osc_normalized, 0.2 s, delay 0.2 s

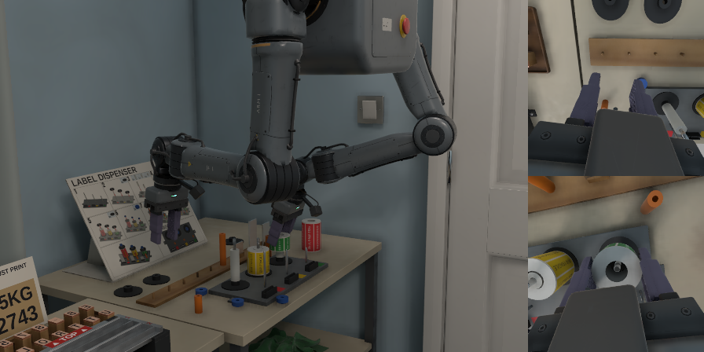R 313 -217 861, 35 0 -94, 0 -100 0, 56. L 425 133 939, 14 0 -99, -17 -98 -2, 40. Base. Camera -547 1247 1347, 52 -84 -18, -85 -52 -2

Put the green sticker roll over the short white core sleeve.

[0.000, 0.001, -0.008, 0.000, 0.000, 0.000, 0.02, 0.000, 0.000, 0.000, 0.000, 0.000, 0.000, 0.15, 0.000, 0.000, 0.000]
